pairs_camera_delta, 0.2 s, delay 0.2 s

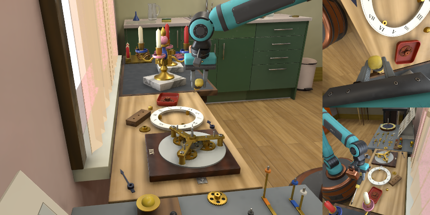R 144 -90 1028, 3 82 58, -100 2 3, 32. Camera 417, -3 -92 -39

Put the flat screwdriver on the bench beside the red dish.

position x=+1 y=+74 z=+4 rotation rx=-11.2 ry=+0.0 rz=+0.0 grip=-3
